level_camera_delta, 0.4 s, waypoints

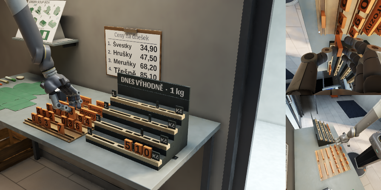R -348 517 1230, 36 93 -1, 52 -19 84, 8, tips 0 -1 171, 30 37 178, 0 31 179, -30 37 178. Camera 1517, 0 34 94, 100 0 0

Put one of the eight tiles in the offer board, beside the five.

R619500416501500498492t500501499i500500500m500497499r500500500
